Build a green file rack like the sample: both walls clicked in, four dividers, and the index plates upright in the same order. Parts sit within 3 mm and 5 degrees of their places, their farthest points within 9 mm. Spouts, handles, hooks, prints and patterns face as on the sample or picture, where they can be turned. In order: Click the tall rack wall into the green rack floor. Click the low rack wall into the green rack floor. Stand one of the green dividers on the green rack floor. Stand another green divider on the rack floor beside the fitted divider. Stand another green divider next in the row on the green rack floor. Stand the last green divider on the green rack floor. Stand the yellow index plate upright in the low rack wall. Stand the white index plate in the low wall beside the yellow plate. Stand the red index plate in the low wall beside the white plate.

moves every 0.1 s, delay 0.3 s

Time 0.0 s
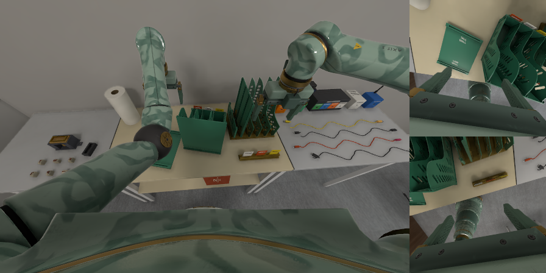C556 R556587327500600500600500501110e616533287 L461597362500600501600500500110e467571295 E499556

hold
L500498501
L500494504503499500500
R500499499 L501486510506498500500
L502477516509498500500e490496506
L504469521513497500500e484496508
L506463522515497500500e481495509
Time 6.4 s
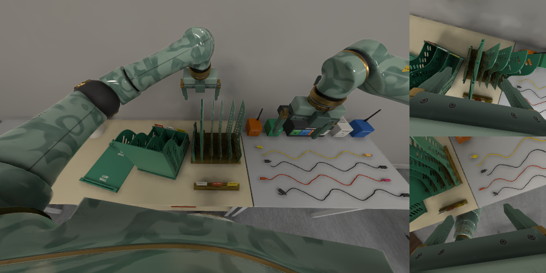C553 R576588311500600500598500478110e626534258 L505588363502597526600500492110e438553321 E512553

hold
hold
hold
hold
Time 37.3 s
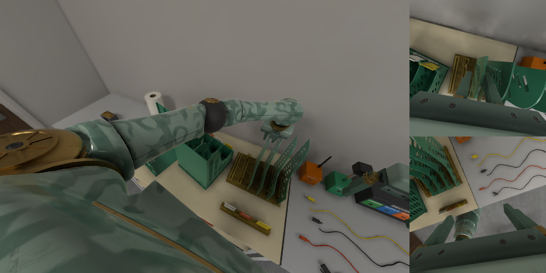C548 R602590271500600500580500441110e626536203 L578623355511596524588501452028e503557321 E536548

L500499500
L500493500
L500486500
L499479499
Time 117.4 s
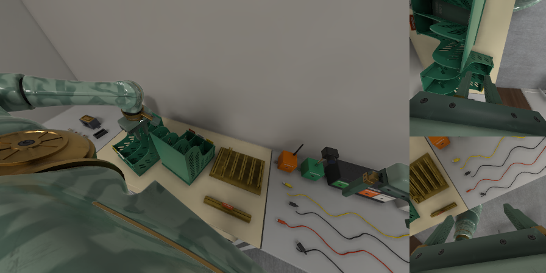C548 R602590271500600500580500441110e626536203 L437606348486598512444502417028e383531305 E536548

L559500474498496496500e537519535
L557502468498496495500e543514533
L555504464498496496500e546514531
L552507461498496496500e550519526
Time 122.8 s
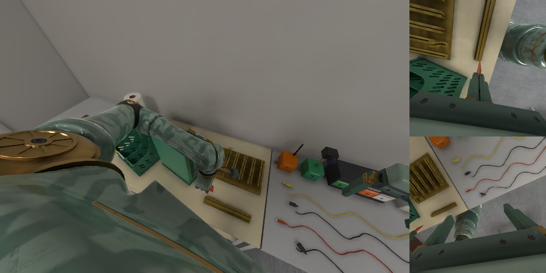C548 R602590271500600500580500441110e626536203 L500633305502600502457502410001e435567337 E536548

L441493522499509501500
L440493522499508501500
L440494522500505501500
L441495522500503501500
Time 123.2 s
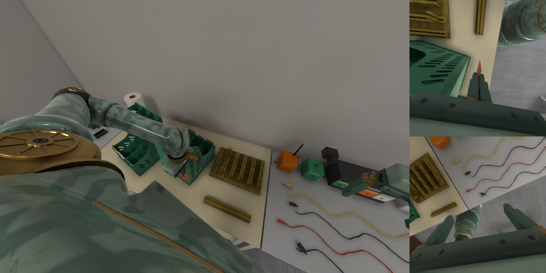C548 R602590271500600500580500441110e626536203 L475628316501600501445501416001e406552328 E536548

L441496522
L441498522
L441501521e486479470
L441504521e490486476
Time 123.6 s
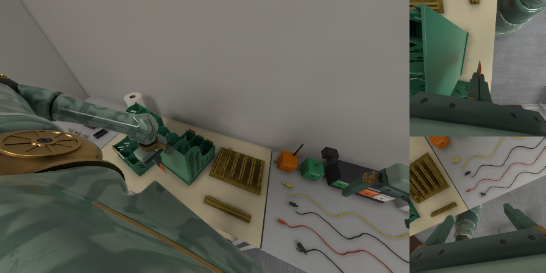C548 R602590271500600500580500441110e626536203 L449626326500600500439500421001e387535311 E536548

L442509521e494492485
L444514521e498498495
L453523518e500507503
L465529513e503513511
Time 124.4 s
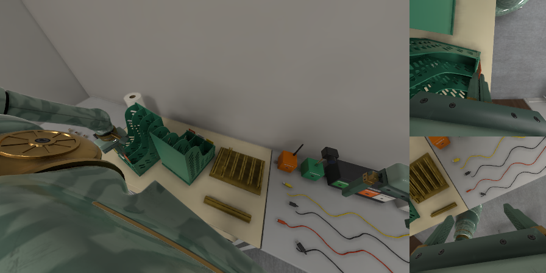C548 R603590271500600500580500441110e626536203 L402636344500600500439500421001e381527299 E536548

L501499499501500500500
hold
hold
L501502500
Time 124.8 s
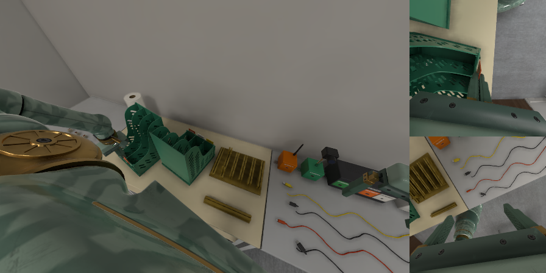C548 R602590271500600500580500441110e626536203 L399642345499600500438500421001e382530303 E536548

L502505500500501500500
L501506500
L500506500
L500506500
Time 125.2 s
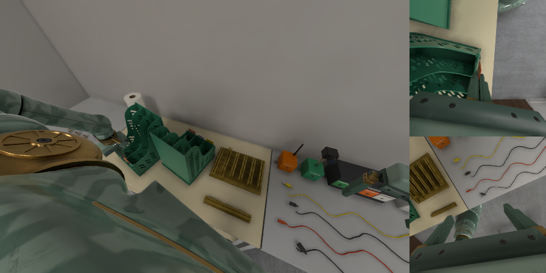C548 R602590271500600500580500441110e626536203 L399642345500600501439501421001e382530303 E536548

L500507500
L500509500
L501511500
L500516500
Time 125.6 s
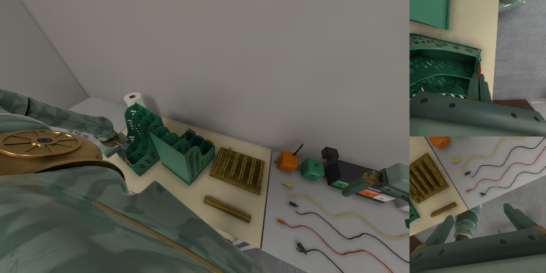C548 R602590271500600500580500441110e626536203 L400645345500600501438501422001e383531304 E536548

L500520500
L500517500
L500511500500500500527
L500505499
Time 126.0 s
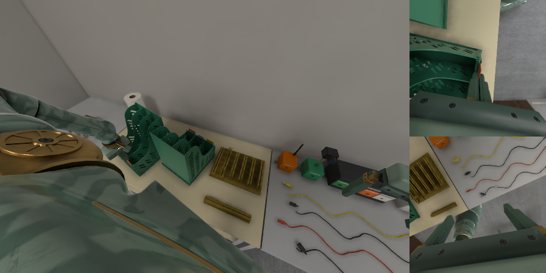C548 R602590271500600500580500441110e626536203 L400650345500600501438500422001e385535308 E536548

hold
hold
hold
hold
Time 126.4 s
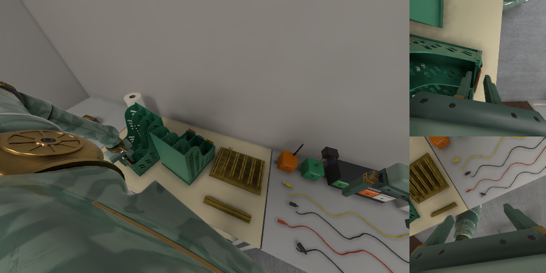C548 R602590271500600500580500441110e626536203 L400656345500600501438500422027e387538311 E536548

L500491500
L500481500500500500515
L500469500
L500460499500500500519
L500457499e488479474
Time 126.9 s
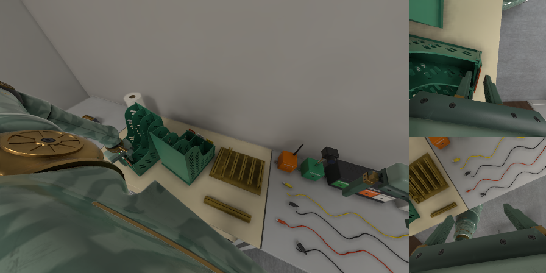C548 R602590271500600500580500441110e626536203 L400654345500600501438500422028e386537310 E536548

L500460499500500499508e490483475
L500468500
L500479500
L500490499
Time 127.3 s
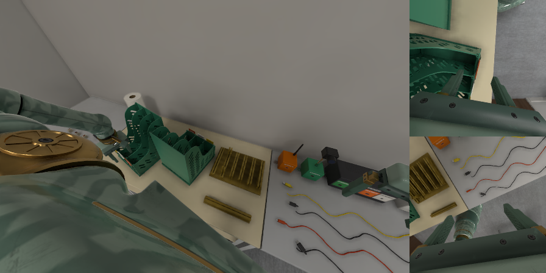C548 R602590271500600500580500441110e626536203 L400639345499600501438500422062e381528301 E536548

L500497499
hold
hold
hold
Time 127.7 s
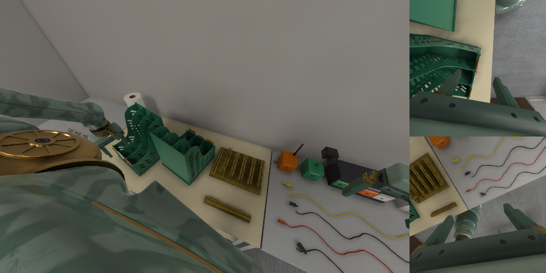C548 R602590271500600500580500441110e626536203 L400629345500600501438501422070e379524295 E536548

hold
hold
hold
hold
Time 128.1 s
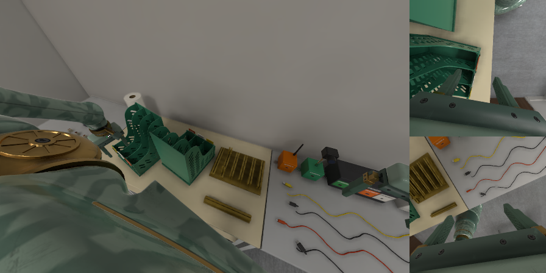C548 R602590271500600500580500441110e626536203 L400628345500600501438501422070e379524295 E536548

hold
hold
hold
hold
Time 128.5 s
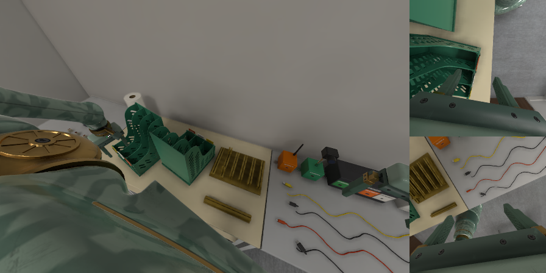C548 R602590271500600500580500441110e626536203 L400628345500600501438501422070e379524295 E536548

done
